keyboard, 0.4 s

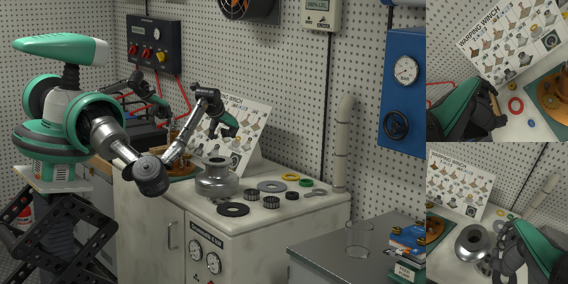R 24 564 1906, -20 94 28, 82 1 57, 9, tips 18 30 106, 18 64 108, 7 43 74, -10 40 66, -21 39 59. L -212 628 2330, -1 100 -1, -82 -1 -58, 31, tips 15 -15 124, 15 -78 125, 6 -44 74, -10 -40 66, -21 -39 60. Base. Camera 1595, 0 29 96, 100 0 0

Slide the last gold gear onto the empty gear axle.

R> f36 L> f36 x1
